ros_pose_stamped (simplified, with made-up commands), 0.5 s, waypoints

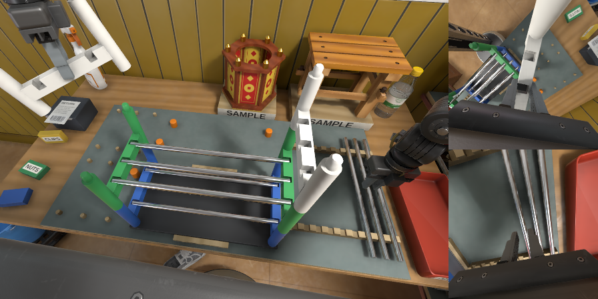R 483 -388 116, 0 0 -100, 1 -100 0, 20. L 464 393 450, -13 -2 -99, 81 58 -11, 24. Base. Head 9 54. Camera 122 11 717, 58 9 -81, 15 -99 0
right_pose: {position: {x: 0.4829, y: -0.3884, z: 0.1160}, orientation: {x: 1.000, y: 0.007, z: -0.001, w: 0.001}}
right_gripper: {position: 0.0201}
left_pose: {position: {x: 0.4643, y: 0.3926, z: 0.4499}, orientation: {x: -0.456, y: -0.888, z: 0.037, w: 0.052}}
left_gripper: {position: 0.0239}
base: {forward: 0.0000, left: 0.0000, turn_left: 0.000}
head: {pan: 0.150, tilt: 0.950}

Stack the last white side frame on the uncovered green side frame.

right_pose: {position: {x: 0.4828, y: -0.3885, z: 0.1160}, orientation: {x: 1.000, y: 0.006, z: -0.001, w: 0.001}}
left_pose: {position: {x: 0.3996, y: 0.3280, z: 0.5146}, orientation: {x: -0.069, y: -0.988, z: 0.011, w: 0.136}}
left_gripper: {position: 0.0000}
